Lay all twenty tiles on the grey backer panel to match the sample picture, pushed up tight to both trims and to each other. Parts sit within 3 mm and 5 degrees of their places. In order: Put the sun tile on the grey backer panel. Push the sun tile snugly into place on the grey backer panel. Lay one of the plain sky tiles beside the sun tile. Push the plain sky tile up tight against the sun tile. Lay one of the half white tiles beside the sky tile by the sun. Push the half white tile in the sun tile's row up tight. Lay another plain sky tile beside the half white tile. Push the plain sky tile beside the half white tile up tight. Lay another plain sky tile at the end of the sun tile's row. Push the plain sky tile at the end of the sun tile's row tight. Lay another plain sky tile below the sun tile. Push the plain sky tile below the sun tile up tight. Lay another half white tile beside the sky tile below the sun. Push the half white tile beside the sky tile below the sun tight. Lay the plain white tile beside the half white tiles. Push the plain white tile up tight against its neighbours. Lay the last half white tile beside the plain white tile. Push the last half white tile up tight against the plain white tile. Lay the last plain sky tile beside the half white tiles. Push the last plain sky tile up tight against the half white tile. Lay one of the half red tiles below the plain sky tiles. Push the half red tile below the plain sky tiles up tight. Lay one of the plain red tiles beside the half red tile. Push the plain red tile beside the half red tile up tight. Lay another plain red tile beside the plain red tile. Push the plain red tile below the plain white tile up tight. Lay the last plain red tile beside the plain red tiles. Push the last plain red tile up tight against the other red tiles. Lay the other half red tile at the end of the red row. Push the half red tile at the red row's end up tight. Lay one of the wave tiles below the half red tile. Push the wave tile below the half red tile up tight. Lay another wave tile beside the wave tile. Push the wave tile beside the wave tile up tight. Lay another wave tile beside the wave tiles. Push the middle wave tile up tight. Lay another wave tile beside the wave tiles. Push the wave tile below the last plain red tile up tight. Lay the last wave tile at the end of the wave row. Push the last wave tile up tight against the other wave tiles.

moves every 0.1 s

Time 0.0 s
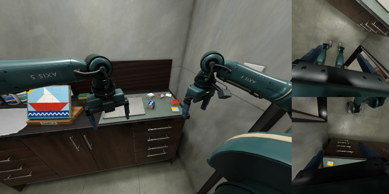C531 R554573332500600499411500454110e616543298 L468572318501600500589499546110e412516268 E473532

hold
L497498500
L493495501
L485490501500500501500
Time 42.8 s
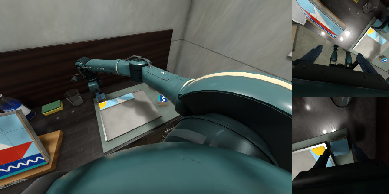C546 R425615361500600500459500591072e495552337 L404533284501600500571500571110e392501214 E455546

R500509500
R500507500500500500473
R500505500
R500503500
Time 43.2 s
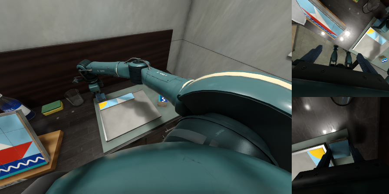C546 R425618361500600500459500591055e495553336 L404533284501600500571500571110e392501214 E455546

hold
hold
R500498500500500500490
R501495500500500500490
R506491501
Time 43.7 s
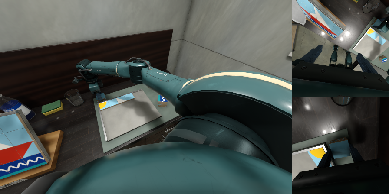C546 R425617361500600500459500591054e495553336 L404533284501600500571500571110e393501214 E455546

R513490502
R525493503500499500500
R537497503
R548499504500499500500
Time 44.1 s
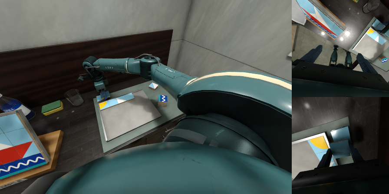C546 R436614362500600500458500591054e508552344 L404533284501600500571500571110e393501214 E455546

R554499505500499500500
R557500505500499500500
R558501504499498500500
R558501504499498499500
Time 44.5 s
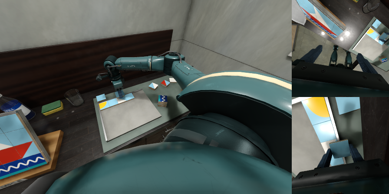C546 R461614364499600500456499590054e534552350 L404533284501600500571500571110e392501214 E455546

R555500504
R550501504500499499500
R543501504500499500500
R530501502
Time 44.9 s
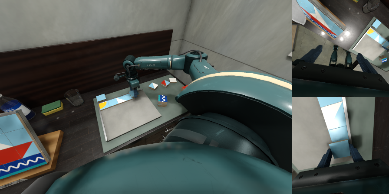C546 R483614366500600500454500589054e555550348 L404533284501600500571500571110e392501214 E455546

R517501501500499500500
R508500501
hold
R500500500
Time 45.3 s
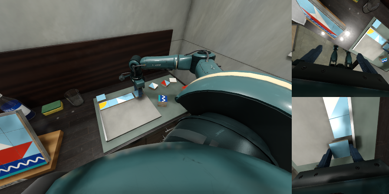C546 R488614366500600500454500589054e560549347 L404533284501600500571500571110e392501214 E455546

hold
hold
R499504500
R499508500
R499510500e496500501
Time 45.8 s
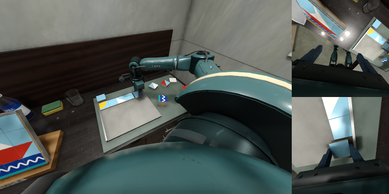C546 R487616366500600500454500589054e559550347 L404533284501600500571500571110e392501214 E455546

R499510500
R498507499
R498505499
R498503499
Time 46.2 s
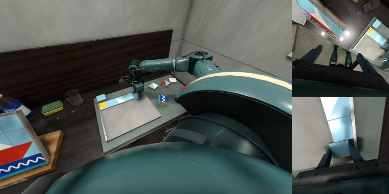C546 R487620366500600500454500589054e558550348 L404534284501600500571500571110e392501214 E455546

R498502499500501500510
R499501499500501500507
hold
R500500500
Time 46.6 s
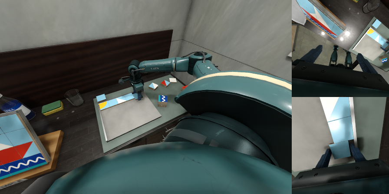C546 R486620366500600500454500589061e557551348 L404534284501600500571500571110e392501214 E455546

R500500500501500500500
R500497501506500503500
R500495502511499506500
R499495503512499506500
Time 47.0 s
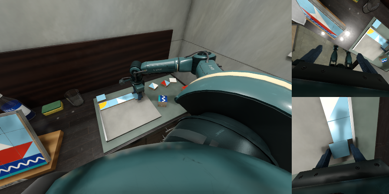C546 R486619366495600509454490588061e561550347 L404534284501600500571500571110e392501214 E455546

R497496504510500505500
R495498506
R494500508
R495500507
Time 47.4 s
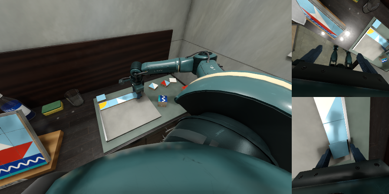C546 R484618369491598517455481587061e562550347 L404534284501600500571500571110e392501214 E455546

R497500505
R498500503
hold
hold
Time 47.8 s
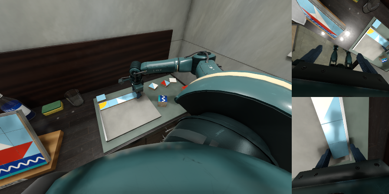C546 R484618370491598517455481587062e561550347 L404533284500600500571500571110e392501214 E455546

R500496499
R502492498500500500503
R502490498
R500490498499500499500
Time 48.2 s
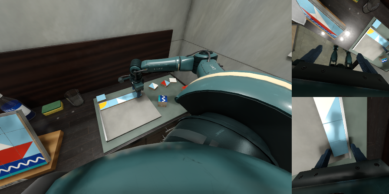C546 R484615369492598517454481587065e562549347 L404533284501600500571500571110e392501214 E455546

R493493498497500498500
R483496497494500498500
R468498495493500497500
R454500493492500496500
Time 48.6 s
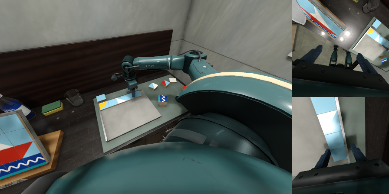C546 R474613367496600508454491588065e552550349 L404533284500600500571500571110e392501214 E455546

R444501492493500496500
R438500492494499497500
R436499492496499498500
R438500492
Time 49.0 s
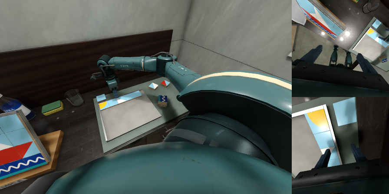C546 R447613364500600500453501588065e523552348 L404534284500600500571500571110e392501214 E455546

R441500493500500500500
R448500495
R463500497
R478500499
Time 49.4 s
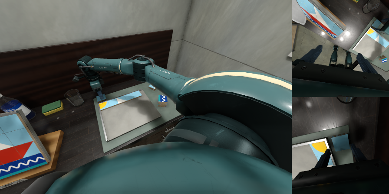C546 R427613361501600500453501588065e499552339 L404534284500600500571500571110e393501214 E455546

R490501500
hold
hold
hold
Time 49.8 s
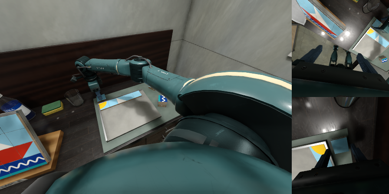C546 R425613361500600500453500588065e496552337 L404533284501600500571500571110e392501214 E455546

hold
R500506501
R501511501
R501512500
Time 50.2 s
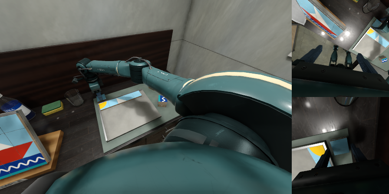C546 R425616362500600500453500588065e495553337 L404534284501600500571500571110e392501214 E455546

R500510500500499500500
R499509500
R500508500
R500505500
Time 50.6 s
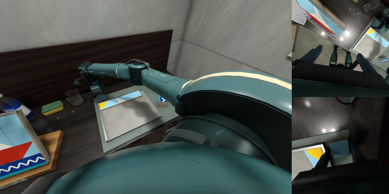C546 R425620362500600500452500588065e495555336 L404534284501600500571500571110e392501214 E455546

R500502501
R500501500
hold
hold
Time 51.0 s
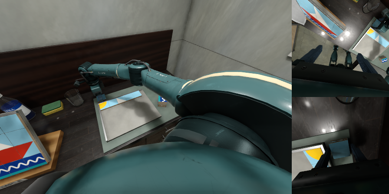C546 R425621362500600500452500588065e495555336 L404534284501600500571500571110e392501214 E455546

R500500501500500500480
hold
hold
hold
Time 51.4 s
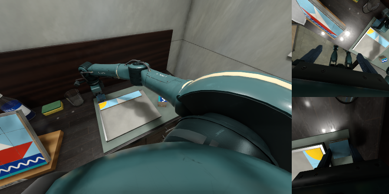C546 R425621362500600500452500588055e495555336 L404534284501600500571500571110e392501214 E455546

hold
hold
R500494500
R501489500
R503485495
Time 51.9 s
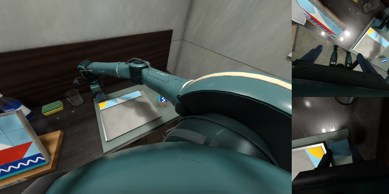C546 R426618362500600500452500588054e495554336 L404534284501600500571500571110e392501214 E455546

R507486488
R514491478
R520496467500501500500
R525500458
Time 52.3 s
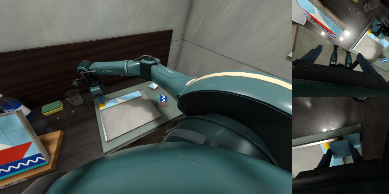C546 R433614350500600501453499588054e505553342 L404534284501600500571500571110e392501214 E455546

R528501454
R527501456e525501509
R523501462499501500500
R516501472
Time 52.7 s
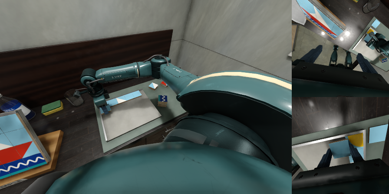C546 R444614332500600500453500589054e517554346 L404533284501600500571500571110e392501214 E455546

R509502484
R504502493
hold
hold
hold
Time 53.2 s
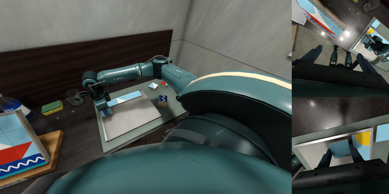C546 R446615329500600500454500589054e518555347 L404533284501600500571500571110e392501214 E455546

hold
R500504499
R501508499501501500500
R500510500
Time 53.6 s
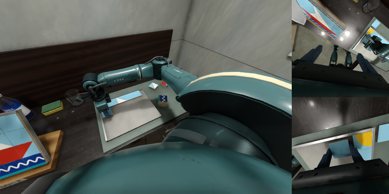C546 R446617329500600500454500589054e518555347 L404533284501600500571500571110e392501214 E455546

R499510500
R498508499
R498505499
R498502499
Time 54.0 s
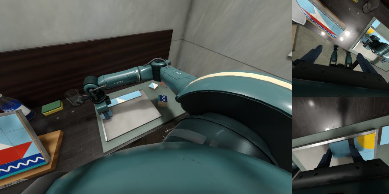C546 R445620328500600500454500589054e517557346 L404533284501600500571500571110e392501214 E455546

R498502499500500500510
R499502499500500500507
hold
R500501500
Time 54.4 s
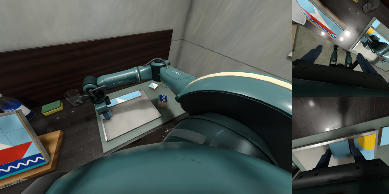C546 R445620328500600500454500589061e517557346 L404533284501600500571500571110e392501214 E455546

R500500500501500501500
R499497500506500504500
R498494501511500506500
R497494502512500506500
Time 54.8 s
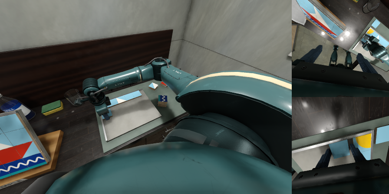C546 R444619328494599511454488588061e518556346 L404533284501600500571500571110e392501214 E455546

R497496504510500504500
R496499507505500502500
R494500509502500501500
R495500507
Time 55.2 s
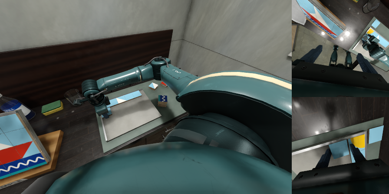C546 R442618331491598518455480587061e517556346 L404533284501600500571500571110e392501214 E455546

R497500505
R498500502
hold
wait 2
R500496499
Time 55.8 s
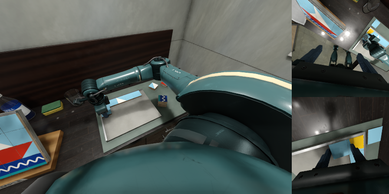C546 R442618332491598518455480587062e517555346 L404533284500600500571500571110e392501214 E455546

R502492498500500500510
R503490499
R504490501499499499500
R511493508497498498500
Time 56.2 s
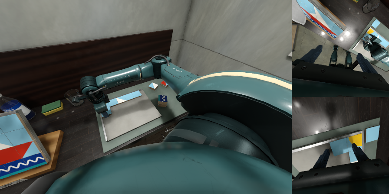C546 R443614332492598517454481587072e518554347 L404533284501600500571500571110e392501214 E455546

R520496516494496497500
R531498525493494496500
R539500531492493495500
R543501534493492495500
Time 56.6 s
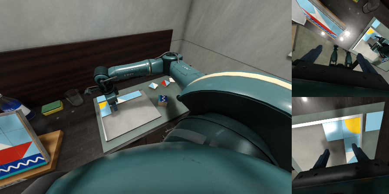C546 R455613342496600507446492584072e531552350 L404533284501600500571500571110e392501214 E455546

R544500536494492496500
R545500537496492497500
R545500538498491499500
R544500538499491499500
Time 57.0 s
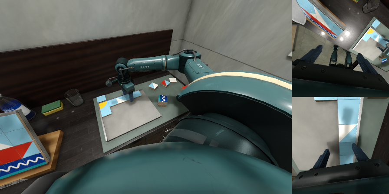C546 R475613358500600500436500577072e549549350 L404533284501600500571500571110e392501214 E455546

R543500537500492499500
R544500538500491500500
R544500538500491500500e527492493
R544500538500492499500e522493493
